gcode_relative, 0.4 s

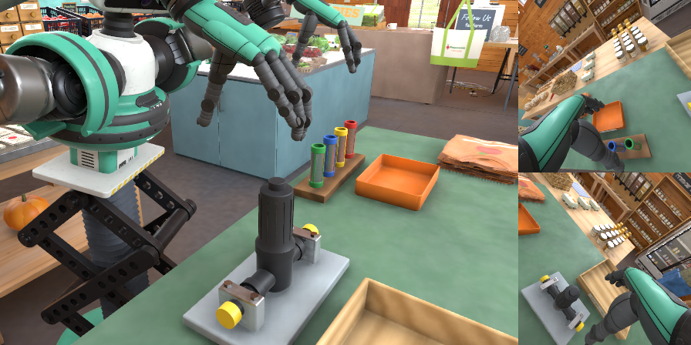R 456 -361 299, 0 0 -100, 100 0 0, 96, tips 15 -12 123, 21 106 124, 4 106 125, -13 107 122, -28 104 102. L 503 19 304, 0 0 -100, -100 0 0, 96, tips 15 12 123, 21 -106 124, 4 -106 125, -13 -107 122, -28 -104 102. Base. Camera 573 -800 441, -22 88 -42, 97 24 0

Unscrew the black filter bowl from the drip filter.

M100 (base) 31.6 -26.0 0.4
